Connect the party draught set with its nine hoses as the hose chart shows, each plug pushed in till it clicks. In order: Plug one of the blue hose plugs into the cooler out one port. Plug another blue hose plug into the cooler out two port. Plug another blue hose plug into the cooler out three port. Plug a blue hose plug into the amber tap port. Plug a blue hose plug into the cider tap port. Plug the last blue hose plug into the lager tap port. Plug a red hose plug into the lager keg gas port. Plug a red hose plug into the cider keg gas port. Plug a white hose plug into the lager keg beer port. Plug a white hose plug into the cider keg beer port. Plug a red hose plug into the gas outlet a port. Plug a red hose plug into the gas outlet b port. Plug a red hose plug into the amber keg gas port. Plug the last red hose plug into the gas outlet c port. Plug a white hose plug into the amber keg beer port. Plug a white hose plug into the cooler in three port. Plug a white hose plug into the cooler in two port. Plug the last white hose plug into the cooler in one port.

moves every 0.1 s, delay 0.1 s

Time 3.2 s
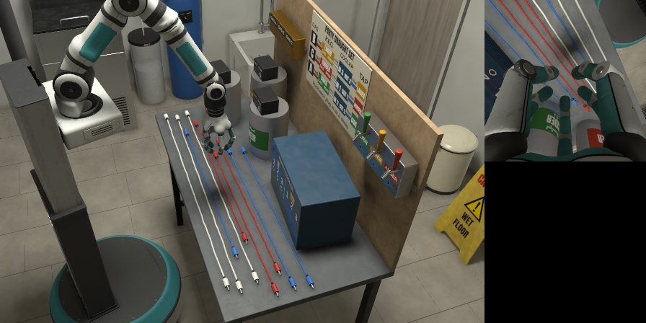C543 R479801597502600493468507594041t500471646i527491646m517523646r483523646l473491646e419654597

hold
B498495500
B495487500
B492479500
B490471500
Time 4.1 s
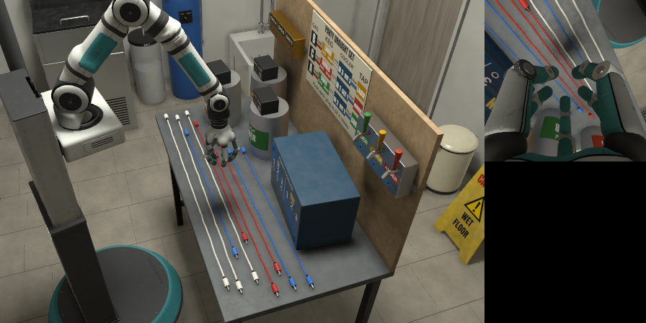C543 R482801578502600493468507594041t500471646i527491646m517523646r483523647l473491646e423654578

B481448500
B481447500
B481447500
B482449500
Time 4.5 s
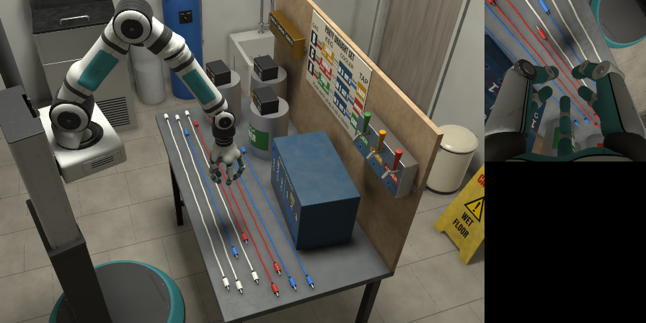C543 R487801555502600493468507594041t500471646i527491646m517523646r483523647l473491646e428654555

B483452501
B485457501
B487463500
B489470500
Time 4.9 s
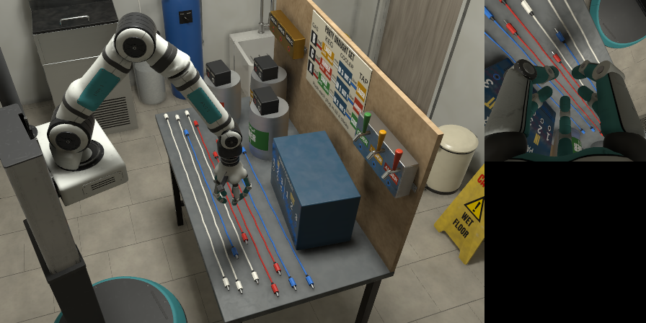C543 R492801533502600493468507594041t500471646i527491646m517523646r483523647l473491646e433655533

B491477500
B495485500
hold
hold
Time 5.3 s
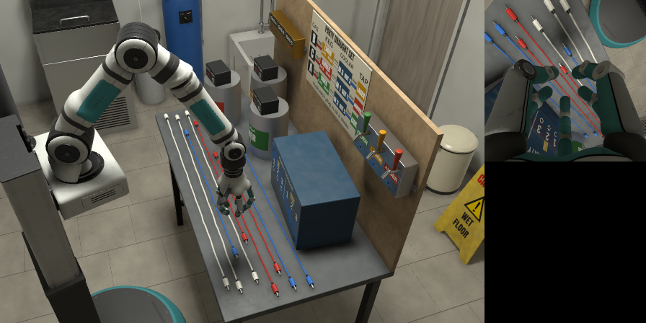C543 R494801522502600493468507594041t500471646i527491646m517523646r483523647l473491646e435654522

hold
hold
hold
hold
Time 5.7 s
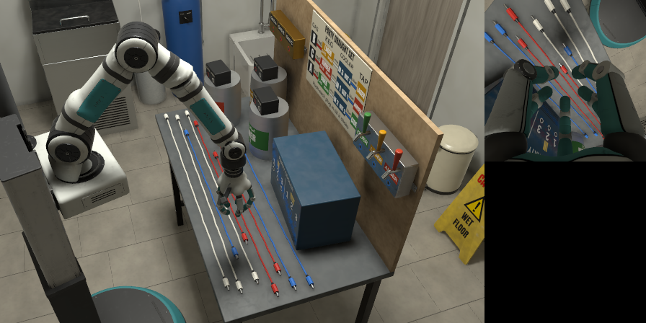C543 R494801522502600493468507594041t500471646i527491646m517523646r483523647l473491646e435655522

R499503499e500504500
R499509500e500510500
R499516500e500517500
R499522500e502522500
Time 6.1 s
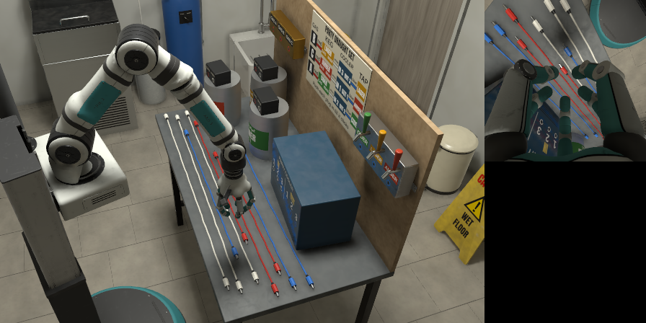C543 R494803522502600493468507594041t500471646i527491646m517523646r483523647l473491646e435657522

R499525499e503524500
R499524499e502523500
R499522500e501522500
R499520500e500521500
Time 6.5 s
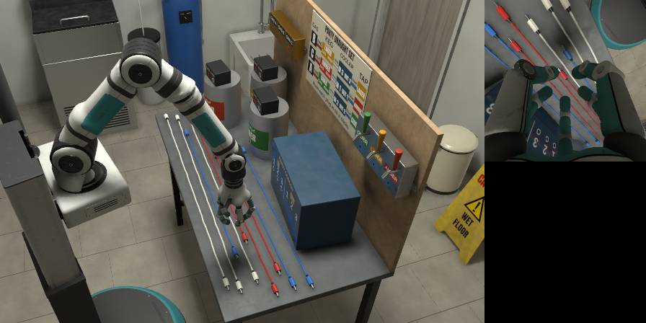C543 R494814522502600493468507594041t500471646i527491646m517523646r483523647l473491646e436667522

R499519500e500521500
R499519499e500520500
R499518499e500520500
R500518499e500520500
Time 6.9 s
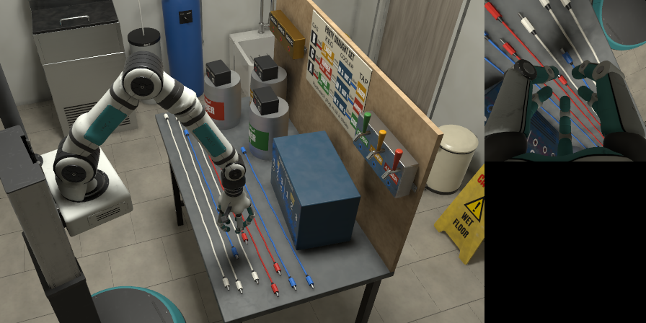C543 R494823522502600493468507594041t500471646i527491646m517523646r483523647l473491646e436676522

R500515500e497518500
R499508500e496512500
hold
hold
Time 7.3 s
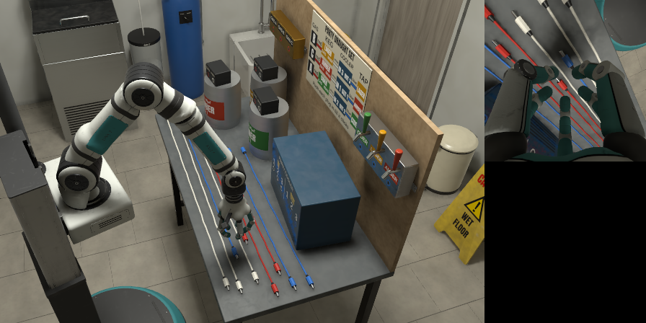C543 R494829522502600493468507594041t500471646i527491646m517523646r483523647l473491646e435683522

hold
hold
hold
R499510500
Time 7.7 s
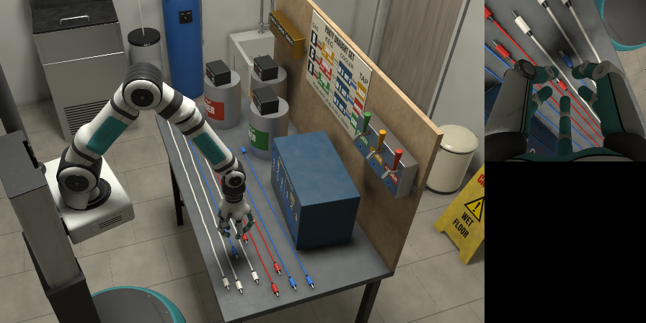C543 R494829522502600493468507594041t500471646i527491646m517523646r483523647l473491646e435683522

R498520500
R498527500
R499529500500501499500
R498526500
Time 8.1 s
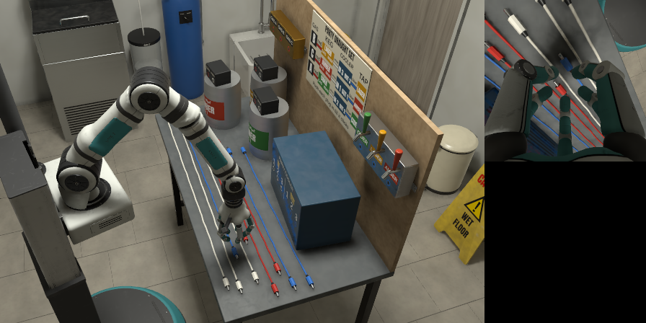C543 R494837522502600493468507594041t500471646i527491646m517523646r483523647l473491646e440687522

R498520500
R498511500
hold
hold
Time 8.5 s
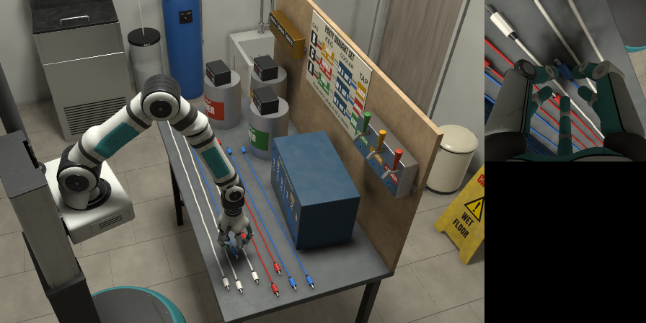C543 R494846523502600493469507595041t500471646i527491646m517523647r483523647l473491646e446693523

hold
R501513498501500500500
R501525497
R500525498
